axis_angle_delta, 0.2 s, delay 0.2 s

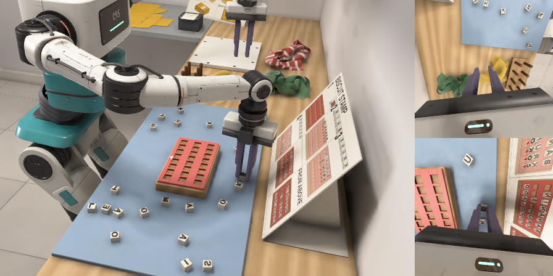R 578 -225 33, 0 0 -100, 98 -20 0, 17. L 502 226 202, 0 0 -100, -97 -23 0, 27. Base. Camera 602 -1035 664, -13 83 -55, 98 19 5

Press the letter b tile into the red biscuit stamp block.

right position: -0.3 0.2 3.8; rotation: 0.01 -0.03 -1.00 3.1; gripper: 0.0
left position: 0.0 0.0 0.0
base: 0.0 0.0 0.0
